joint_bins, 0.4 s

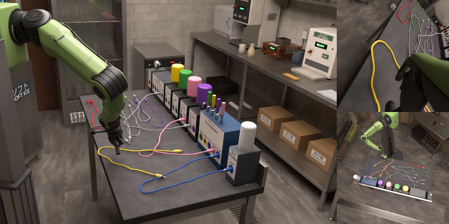R joints -58 55 111 -24 32, 186 -397 65, -7 -28 -96, 94 30 -16, 28, tips 16 17 107, 16 77 108, 7 43 75, -10 40 66. Torso joints 917. Base. Camera -1016 -732 845, 90 9 -42, 12 -99 4

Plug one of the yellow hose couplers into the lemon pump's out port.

122 149 169 55 145 77 128 128 128 128 128 128 128 128 128 128 128 128 128 128 128 128
